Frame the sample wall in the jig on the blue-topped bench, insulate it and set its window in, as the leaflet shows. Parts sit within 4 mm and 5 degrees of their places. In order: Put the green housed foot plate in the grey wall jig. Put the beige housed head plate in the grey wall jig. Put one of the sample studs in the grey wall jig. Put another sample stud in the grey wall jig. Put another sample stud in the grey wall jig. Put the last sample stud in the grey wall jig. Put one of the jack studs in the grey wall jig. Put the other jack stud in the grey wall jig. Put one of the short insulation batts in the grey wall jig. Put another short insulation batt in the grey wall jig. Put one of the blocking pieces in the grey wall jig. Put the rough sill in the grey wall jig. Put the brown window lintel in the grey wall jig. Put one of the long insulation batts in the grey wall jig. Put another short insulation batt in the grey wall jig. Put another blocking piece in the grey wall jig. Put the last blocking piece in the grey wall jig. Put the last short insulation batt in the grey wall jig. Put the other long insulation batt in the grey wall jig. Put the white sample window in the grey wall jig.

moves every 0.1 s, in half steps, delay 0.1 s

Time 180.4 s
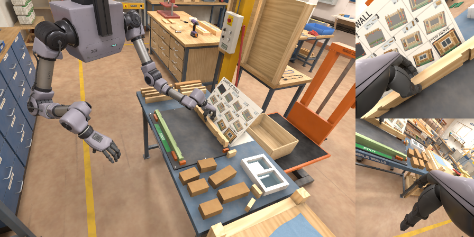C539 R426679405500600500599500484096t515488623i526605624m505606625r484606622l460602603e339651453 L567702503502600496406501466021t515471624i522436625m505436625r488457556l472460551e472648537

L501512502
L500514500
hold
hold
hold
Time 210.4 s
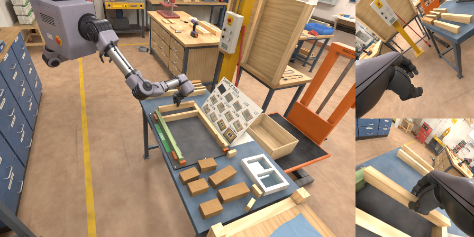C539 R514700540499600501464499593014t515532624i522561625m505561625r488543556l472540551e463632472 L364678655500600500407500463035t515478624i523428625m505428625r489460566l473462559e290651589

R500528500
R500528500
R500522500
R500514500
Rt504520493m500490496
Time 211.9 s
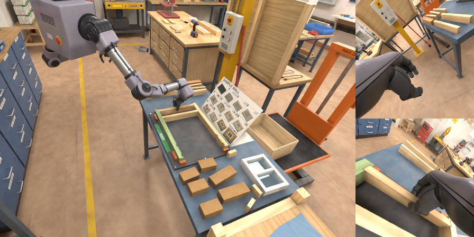C539 R514708540499600501464499593018t515530624i522563625m505563625r488543556l472540551e461636477 L364678655500600500407500463035t515478624i523428625m505428625r489460566l473462559e290651589

R500492500t500494500i500505500m500505500r500499503l500499502
R500478500t500496500r500498506l500499504
R502452499499500498500r500498507l500499504
R502434499r500499506l500499505
R500454500499500498500r500500504l500499504
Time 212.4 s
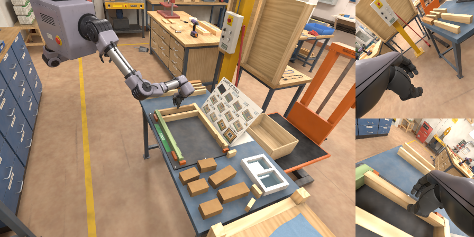C539 R514703540499600500464499593028t515525624i522568625m505568625r489541561l473539554e462633474 L364678655500600500407500463035t515478624i523428625m505428625r489460566l473462559e290651589

R498482501r500500503l500499504
hold
hold
R490500522
R475500547
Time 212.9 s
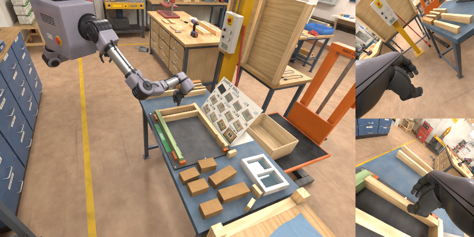C539 R514697540500600500464500593028t515525624i522568625m505568625r489540566l473538560e464630470 L364678655500600500407500463035t515478624i523428625m505428625r489460566l473462559e290651589

R459500574
R451500589
R450498596
R449498599
R448498597
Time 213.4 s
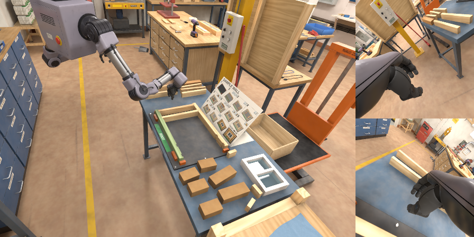C539 R502697561500600500464500593028t515525624i522568625m505568626r489540566l473538560e456642483 L364678655500600500407500463035t515478624i523428625m505428625r489460566l473462559e290651589

R447498600
R448500597
R448502597
R451508589500498500500
R461514573
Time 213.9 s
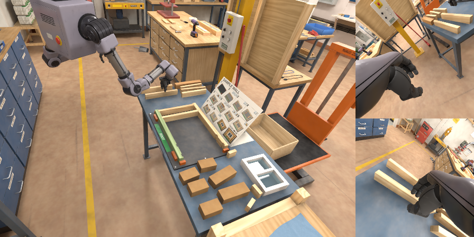C539 R488697588500600500464500593028t515525624i522568625m505568626r489540566l473538560e443652508 L364678655500600500407500463035t515478624i523428625m505428625r489460566l473462559e290651589

R476524544
R491530518
R499522503
hold
hold
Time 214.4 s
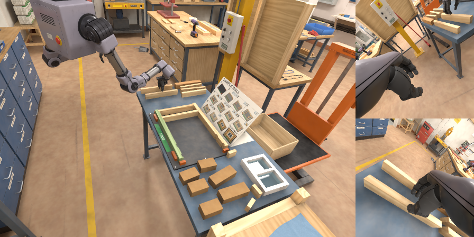C539 R484702596500600500463500593028t515525624i522568625m505568626r489540566l473538560e437653520 L364678655500600500407500463035t515478624i523428625m505428625r489460566l473462559e290651589

hold
R504514498
R505526497
R504530498500502500500
R502528499
R500522500
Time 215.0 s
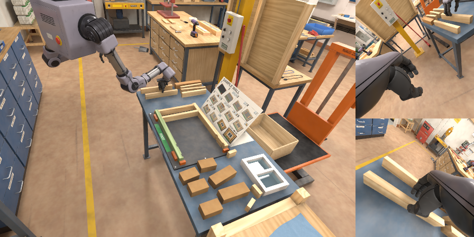C539 R485707595500600500464500593028t515525624i522568625m505568626r489540566l473538560e437653520 L364678655500600500407500463035t515478624i523428625m505428625r489460566l473462559e290651589

R500516500
R500510500
hold
hold
hold
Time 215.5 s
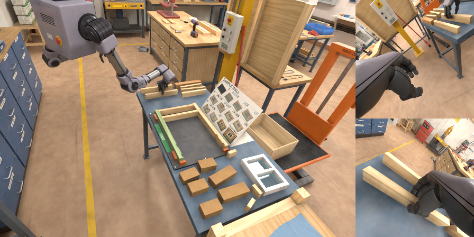C539 R485710595500600500464500593028t515525624i522568625m505568626r489540566l473538560e437653521 L364678655500600500407500463035t515478624i523428625m505428625r489460566l473462559e290651589

Rt500504500i500496500m500496500
Rt500507500i499495500m500495500
Rt500505500i499495500m500494500
Rt500504500i499494500m500494500
Rt500500499i500496500m500497500
Rt501512496i500495498m500495497r500500499l500500499
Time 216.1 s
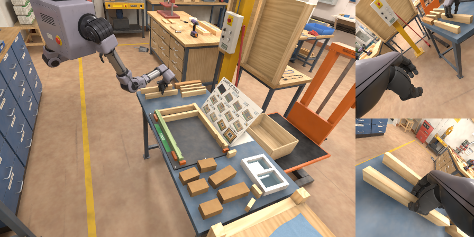C539 R485710595500600500464500593017t515530625i522562626m505562626r489540566l473538560e437653521 L364678655500600500407500463035t515478624i523428625m505428625r489460566l473462559e290651589

Rt502523492i499491496m500491495r500500497l500500497
Rt503528489i499489495m500489494
R500488500t503528489i499487495m500488494r500500497
R500472500i499486495m500487494r500500497l500500498
R503450501l500500498
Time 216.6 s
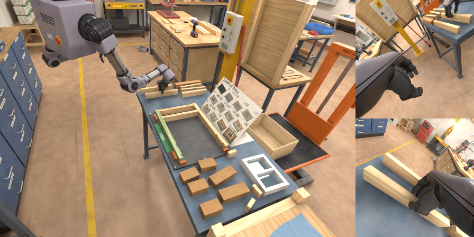C539 R485710595500600500464500593014t515533623i522562625m505562625r489540563l473538557e437653520 L364678655500600500407500463035t515478624i523428625m505428625r489460566l473462559e290651589

R501432502t504526489r500500497l500500498
R505424491499496498500i499487495m500488494l500500498
R511432475497488499500t504524490r500501497l500501498
R518450454495480498500
R527472435493472494500t503523491i499487496m500488495r500501498l500501498
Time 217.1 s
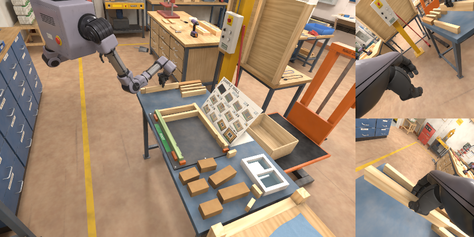C539 R486692592501600499459501591014t515533624i522562625m505562625r488541558l473538553e440652517 L364678655500600500407500463035t515478624i523428625m505428625r489460566l473462559e290651589

R529490420492466493500
R530498418490464493500
R532500417490464493500r500501499l500501499
R532500417489464494500t502522492i499488496m500489495
R529500425489468496500r500501499
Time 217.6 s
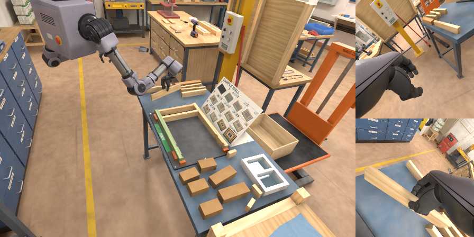C539 R494690571510599493433512574014t515533624i522562625m505562625r488542556l472540551e450649505 L364678655500600500407500463035t515478624i523428625m505428625r489460566l473462559e290651589

R523500441492474497500t502521492
R515500462495484498500
R505500482
hold
hold
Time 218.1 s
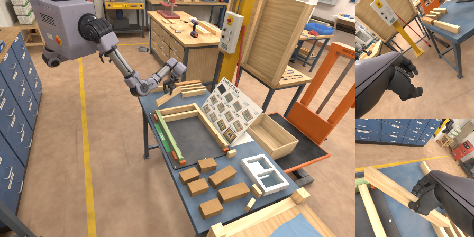C539 R499690559513599490423517561014t515533624i522562625m505562625r488543556l472540551e456645497 L364678655500600500407500463035t515478624i523428625m505428625r489460566l473462559e290651589

hold
B501498496
B505491486
B510481472
B515471458
B519463446
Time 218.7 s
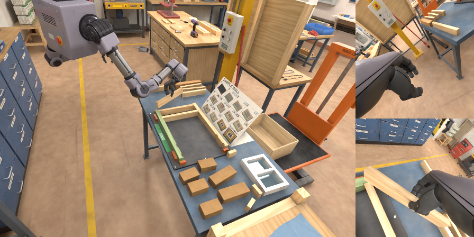C539 R503690553513599489425517564014t515533624i522562625m505562625r488543556l472540551e458645493 L372678654500600500406500467035t515478624i523428625m505428625r489460566l473462559e296651591

B522456436
B524451428
B524449427
B524449426
B524450427
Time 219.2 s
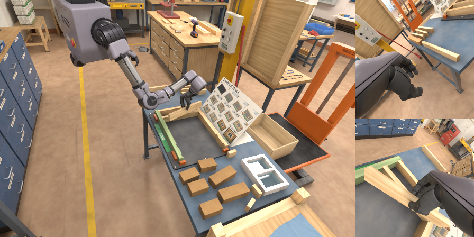C539 R530690512510599487442517580014t515533624i522562625m505562625r488543556l472540551e471645464 L426678641500600500401500489035t515478624i523428625m505428625r489460566l473462559e337651598

B522456435
B519462444
B515470455
B510479469
B505489484
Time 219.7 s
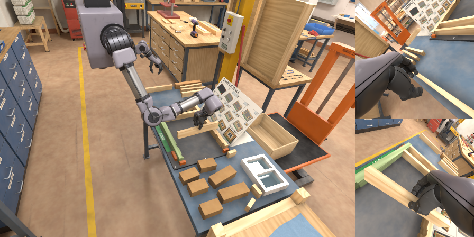C539 R545690467507599485462517591014t515533624i522562625m505562625r488543556l472540551e477645434 L474678616499600500401500512035t515478624i523428625m505428625r489460566l473462559e377651594

hold
hold
hold
hold
hold
